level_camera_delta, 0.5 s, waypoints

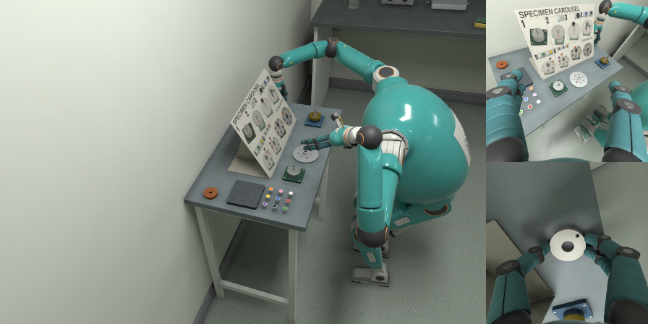R 84 1126 1643, 1 100 2, 64 -2 77, 50, tips 0 -34 145, 12 34 146, -12 34 146. L 203 845 1039, -42 52 75, 84 -9 53, 126, tips 0 75 145, 12 -74 147, -12 -74 147. Base. Camera 1143, -6 67 74, 100 8 0

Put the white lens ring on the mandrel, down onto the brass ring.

R498489502500500500481t500529491i500477494m500476494 L500500500 B500500500
